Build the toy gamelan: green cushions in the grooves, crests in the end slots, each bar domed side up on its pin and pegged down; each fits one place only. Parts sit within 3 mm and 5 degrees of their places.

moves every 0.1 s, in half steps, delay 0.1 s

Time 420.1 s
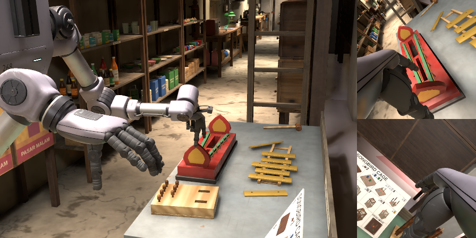C517 R475578410534593490592465485096t515488623i526605624m505606625r484606622l460602603e377596426 L516641632500600499473499404068t515510624i526398625m505455580r489460566l473462559e427596614

Lt500503499m500501495
hold
hold
hold
B504504500
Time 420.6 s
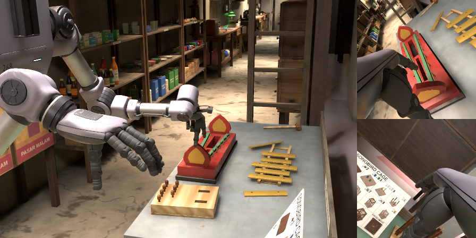C517 R475578410534593490592465485096t515488623i526605624m505606625r484606622l460602603e377596426 L516641632500600499473499404071t515513623i526397625m505456575r489460566l473462559e427596614

B510511500
B517519500
L507496503 B524525500
B531532500
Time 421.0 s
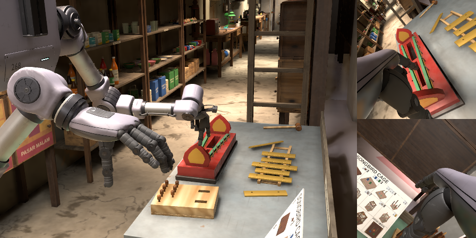C517 R483578414534593490592465485096t515488623i526605624m505606625r484606622l460602603e385596431 L524641636500600499473499404071t515513623i526397625m505456575r489460566l473462559e435596618

B537538499
B541543499
B544546500
B547550500
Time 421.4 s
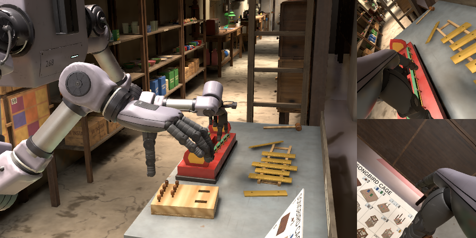C517 R501578424534593490592465485096t515488623i526605624m505606625r484606622l460602603e400596439 L542641646500600499473499404071t515513623i526397625m505456575r489460566l473462559e450596626

B548550499
B549551499
B548550500
B545548500
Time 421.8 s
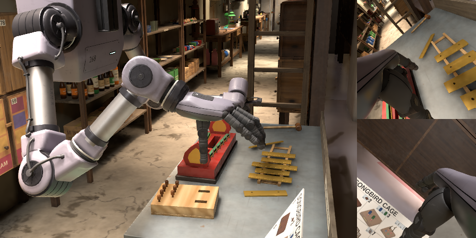C517 R530577439534593490592464485096t515488623i526605624m505606625r484606622l460602603e432596456 L572641661500600499473499404071t515513623i526397625m505456575r489460566l473462559e482596643

B543546500
B540542499
B534535499
L495502497 B527528500
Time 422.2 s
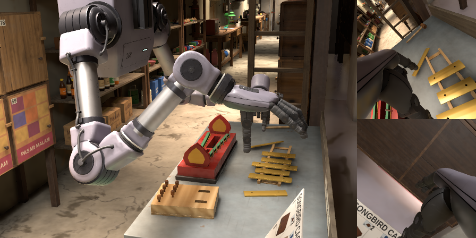C517 R550578450534593490592464485096t515488623i526605624m505606625r484606622l460602603e449596466 L592640672500600499473499404071t515513623i526397625m505456575r489460566l473462559e500596653

B521522500
B514515500
B507508500
hold
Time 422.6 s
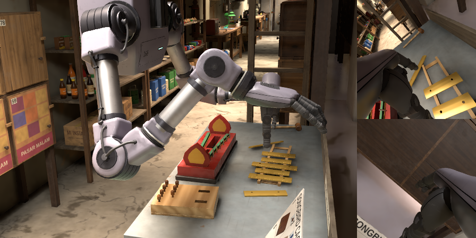C517 R560578455534593490592464485096t515488623i526605624m505606625r484606622l460602603e461596472 L602641677500600499473499404071t515513623i526397625m505456575r489460566l473462559e512596659

hold
hold
hold
hold
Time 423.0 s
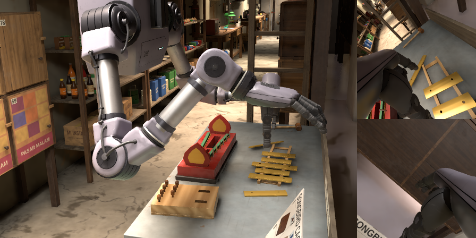C517 R559578455534593490592465485096t515488623i526605624m505606625r484606622l460602603e461596472 L601641677500600499473499404071t515513623i526397625m505456575r489460566l473462559e512596659

hold
hold
L504514489500496500500t500494501i500501500
L506532479500492500500t500491501i500504500
L507556470502490500500t499488501i499507500
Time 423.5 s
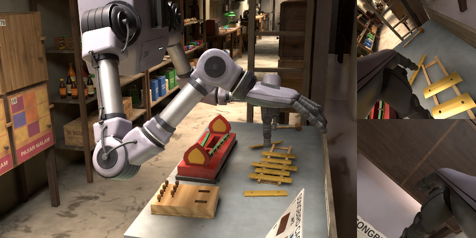C517 R559578456534593490592465485096t515488623i526605624m505606625r484606622l460602603e461596473 L602644675500600499476499403064t516507624i525401627m505456575r489460566l473462559e513598656

L505570475502490500500t499489500i499507499
L503582481t500489500
L502586489502496500500t500489500i499506499
L501582496t500489500i499507500
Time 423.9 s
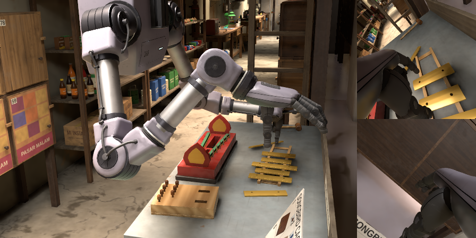C517 R559578455534593490592465485096t515488623i526605624m505606625r484606622l460602603e461596473 L603660671499600500481500402046t515494624i524409626m505456575r489460566l473462559e516600645

L500574498t500493500i499510500
L498560500t500495500i499511500
L498544502i500504500
L500522502t500498500i500504500
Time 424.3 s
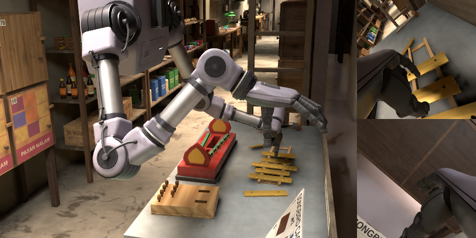C517 R559578455534593490592465485096t515488623i526605624m505606625r484606622l460602603e461596473 L603673671499600500481500402033t515486624i523421626m505456575r489460566l473462559e520600640

Li500503500
Lt500501500i500502500
Lt500495500i499507499m500500499r500500499l500500499
L500502500t500499500i500501500r500500501l500501500
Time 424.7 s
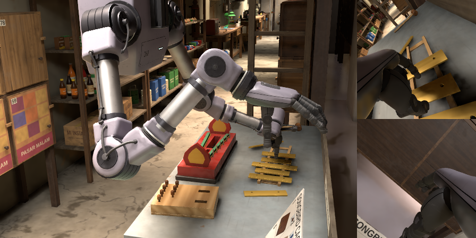C517 R559578455534593490592465485096t515488623i526605624m505606625r484606622l460602603e461596473 L603674671500600500481500402030t515485624i523424626m505456574r489460566l473462559e520600640

L498510500t500495500i500505500r500499500
L498520500498502498500t500501500i500497500r500500501l500500501
L498526500i500498500
L498528500
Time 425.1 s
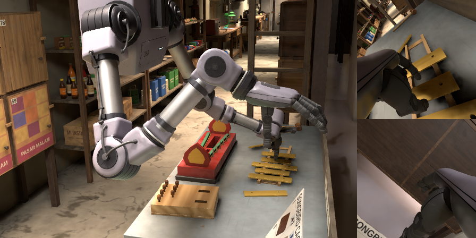C517 R559578455534593490592465485096t515488623i526605624m505606625r484606622l460602603e461596473 L602678671500600500480500402027t515483624i523425625m505456574r489460566l473463560e520600640

L500524500m500500501
L502518500
hold
L500502500
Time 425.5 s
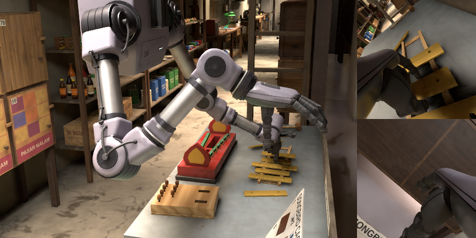C517 R559578455534593490592465485096t515488623i526605624m505606625r484606622l460602603e461596473 L602682671500600500480500402029t515484624i523424626m505456575r489460566l473462560e523600638

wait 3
Lt500498500i500502500
Lt500495500i500505500
hold
Lt500496500i500505500
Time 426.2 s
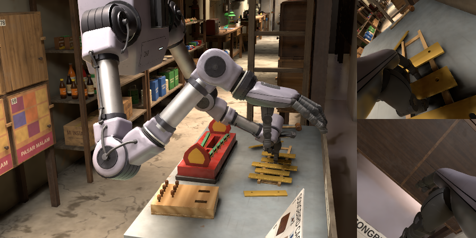C517 R559578455534593490592465485096t515488623i526605624m505606625r484606622l460602603e461596473 L602681671501600500480500402024t515481624i523428626m505456575r489460566l473462560e523600638

Lt500501500i500505500
Lt500494499i499506499m500500499r500500499l500500499
Lt502480496i499518495m500500497r500500497l500500497
Lt503467490i498529488
Lt503465488i497532486m500500497r500500497
Lt504464488i497533486m500500497r500500497l500500498
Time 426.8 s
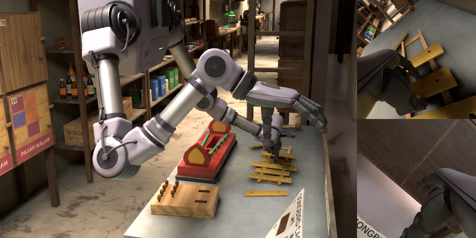C517 R559578455534593490592465485096t515488623i526605624m505606625r484606622l460602603e461596473 L602682671501600500480500402020t514478624i522431625m505456572r489460564l473462557e523600638

L500500500t506465488m500500497r500500497l500500498
Lt508465488i497533486m500500497r500500497l500500498
Lm500500497r500500497l500500498
L500496500
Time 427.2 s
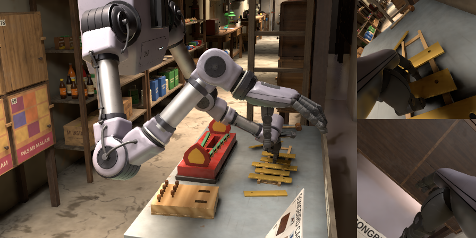C517 R559578455534593490592465485096t515488623i526605624m505606625r484606622l460602603e461596473 L602682671501600500480500402019t511478624i522431625m505456568r489460560l473462555e523600638

L500480500t509465488m500500497r500499497l500499498
L496458501
L477436498t509465487m500500497l500499498
L454424492r500499499l500499498
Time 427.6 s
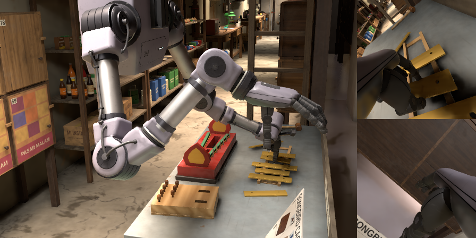C517 R559578455534593490592465485096t515488623i526605624m505606625r484606622l460602603e461596472 L602678671501600500480500402020t512478624i522431625m505456565r488459557l473462553e520600640

L428428485498500502500
L415440481496500503500m500499499r500498499l500499499
L405452479494498503500
L398462478
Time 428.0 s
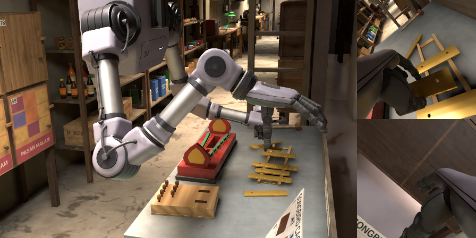C517 R559578455534593490592465485096t515488623i526605624m505606625r484606622l460602603e461596472 L586662668500600498480498402020t513477624i523430625m505455563r488458556l472460551e497604651

L396472478496498503500
L392476477496498503500
L394482479494498503500
L396486478
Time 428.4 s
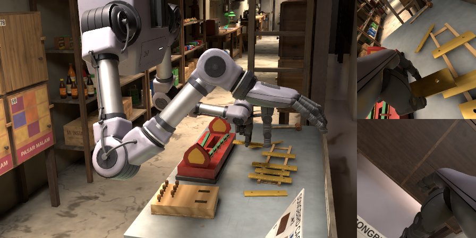C517 R559578455534593490592465485096t515488623i526605624m505606625r484606622l460602603e461596472 L564656663499600496482496402020t513477624i523430625m505455563r488457556l472460551e477602655

L394490479496498503500
L390494476494498503500
L392496477
L396500478496498501500
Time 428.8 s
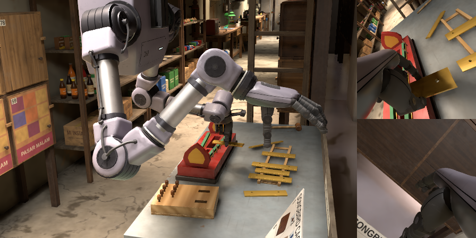C517 R559578455534593490592465485096t515488623i526605624m505606625r484606622l460602603e461596472 L542655657498600493483493402020t513477624i523430625m505455563r488457556l472460551e456597653

L398506478496498501500
L407510481t508465488i497535485
L430514486496500503500
L456516492
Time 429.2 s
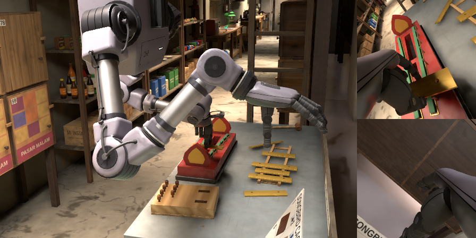C517 R559578455534593490592465485096t515488623i526605624m505606625r484606622l460602603e461596472 L522656653497600491484491402020t514478624i523430625m505455563r488457556l472460551e438590645

L481510497
L493504497
hold
hold
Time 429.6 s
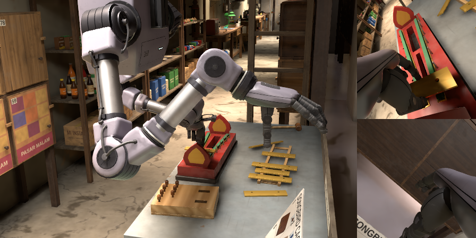C517 R559578455534593490592465485096t515488623i526605624m505606625r484606622l460602603e461596473 L518659652497599490484489402020t514478624i523430625m505455563r488457556l472460551e436589643

L500506502498498498500
L498512502497496496500
L498514500499496496500
L500510500
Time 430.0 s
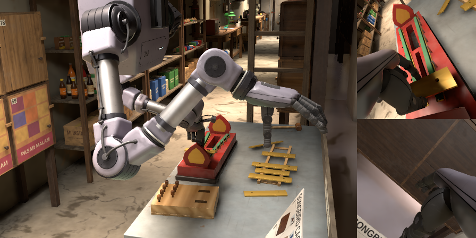C517 R559578455534593490592465485096t515488623i526605624m505606625r484606622l460602603e461596473 L518660652498599489485489402020t514478624i523430625m505455563r488457556l472460551e436589644

L502506498
L500504500
L500502500
L502502502
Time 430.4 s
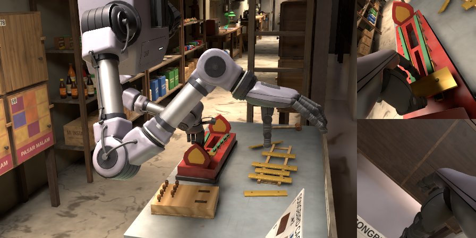C517 R559578455534593490592465485096t515488623i526605624m505606625r484606622l460602603e461596473 L517662652499599489486489402020t514478624i523430625m505455563r488457556l472460551e436589643

hold
L500500502
L498502502
L496504501
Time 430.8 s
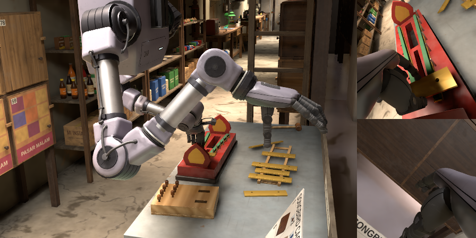C517 R559578455534593490592465485096t515488623i526605624m505606625r484606622l460602603e461596473 L518663652499599489486489402020t514478624i523430625m505455563r488457556l472460551e436589644

L498506500
L500508498
L502506500
L502504500
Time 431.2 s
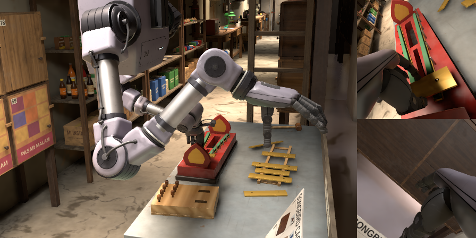C517 R559578455534593490592465485096t515488623i526605624m505606625r484606622l460602603e461596473 L517665652499599489486489402020t515478624i523430625m505455563r488457556l472460551e437590643

L502504500
L500506500
hold
hold
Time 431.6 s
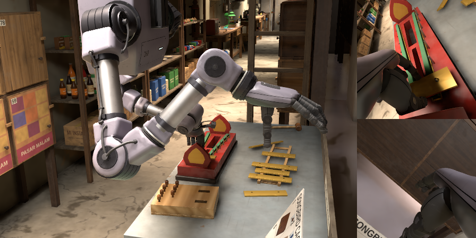C517 R559578455534593490592465485096t515488623i526605624m505606625r484606622l460602603e461596473 L517666652499599489486489402020t515478624i522430625m505455563r488457556l472460551e437590643

Lt508465487i497534485
hold
hold
hold
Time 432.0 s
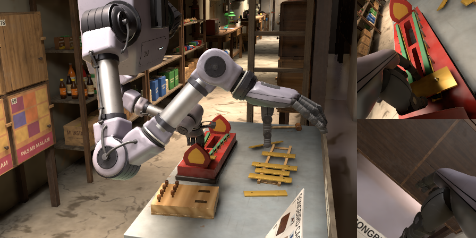C517 R559578455534593490592465485096t515488623i526605624m505606625r484606622l460602603e461596473 L517666652499599489486489402020t516478624i523430625m505455563r488457556l472460551e437590643

hold
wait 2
L498498502498504498500
L499498504495508497500
hold
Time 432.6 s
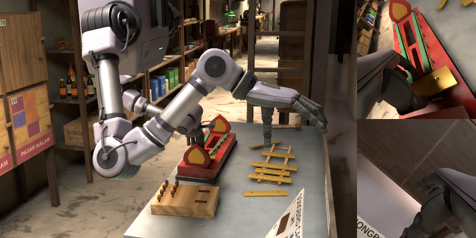C517 R559578455534593490592465485096t515488623i526605624m505606625r484606622l460602603e461596473 L517666652500599487483488402020t517478624i522430625m505455563r488457556l472460551e436589644

L500500502
Lt505464487
hold
hold
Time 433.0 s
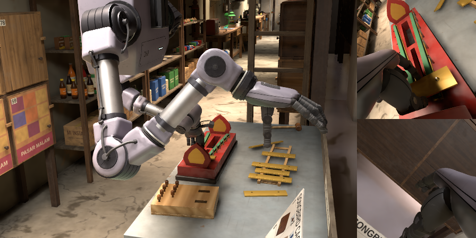C517 R559578455534593490592465485096t515488623i526605624m505606625r484606622l460602603e461596473 L517666652500599487482487402020t516478624i523430625m505455563r488457556l472460551e436588645

L500502500t503481496i499518495
L500504500t501500500i500501500
Lt501501500i500499500
hold
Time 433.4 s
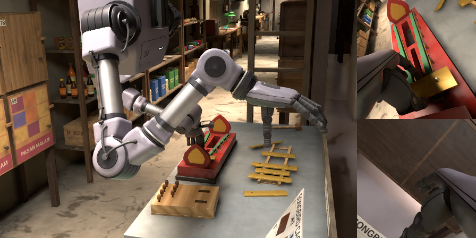C517 R559578455534593490592465485096t515488623i526605624m505606625r484606622l460602603e461596473 L517666652500599487482487402024t516481625i523429626m505455563r488457556l472460551e436589645

Lt501500500i500499500
hold
L500496500t500503500i500497500
L500480500t500506499i501493500m500501504r500502504l500501503
L504462501t499504500m500500506r500501505l500501504
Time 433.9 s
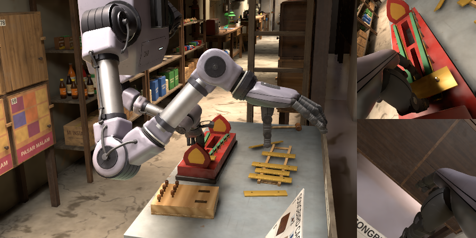C517 R559578455534593490592465485096t515488623i526605624m505606625r484606622l460602603e461596473 L517666652500599487482487402026t516482625i523426626m505455563r488457556l472460551e436589645

L525450502t499501500i500498500m500500506r500501505l500501504
L551450503502500502500m500500506r500501506l500501505
L580462502504500501500i500502500m500501505l500501504
L598478502506500499500t500499500m500501504r500501504l500501503
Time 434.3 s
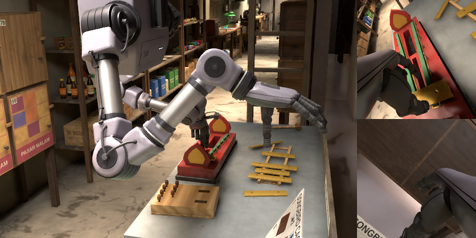C517 R559578455534593490592465485096t515488623i526605624m505606625r484606622l460602603e461596473 L524656653500599488482488402030t515485625i523423626m505456571r489459563l473462557e438590648

L604492503506502499500l500500502
L605498505m500500501l500500501
L607502505504500501500m500500501r500500501
L607504505506500501500
